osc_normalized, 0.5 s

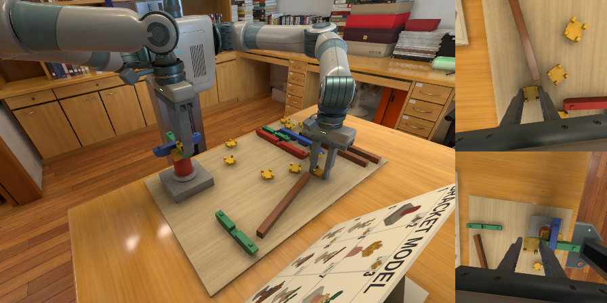R 541 -243 926, 0 0 -100, -100 2 0, 44. L 722 103 765, 0 0 -100, -100 -9 0, 33. Base. Camera 1012 -413 1223, -70 45 -56, 58 81 -7

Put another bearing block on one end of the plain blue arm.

[-0.011, -0.048, 0.168, -0.001, -0.004, -0.007, 0.32, -0.097, -0.119, 0.335, 0.002, 0.004, -0.014, 0.57, 0.000, 0.000, 0.000]
